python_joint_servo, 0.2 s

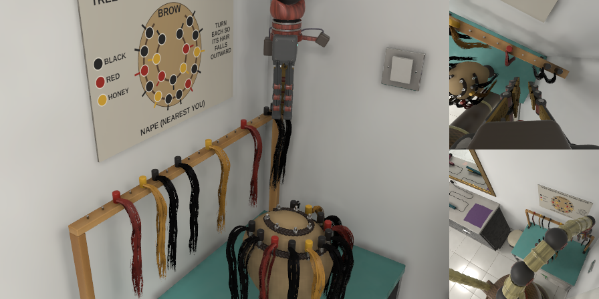R joints 10 39 28 67 0 46 -46, 714 -121 1093, -1 0 -100, 58 -81 0, 20. Torso joints 477. Base. Camera 15 746 1543, 64 -62 -45, -70 -72 0
arm.servo_j([0.177, 0.681, 0.483, 1.176, 0.001, 0.803, -0.800])
arm.gripper.move(0.020)
torso.move(0.477)
base.move(0.000, 0.000, 0.000)

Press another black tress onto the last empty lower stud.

arm.servo_j([0.213, 0.782, 0.414, 1.049, 0.005, 0.890, -0.533])
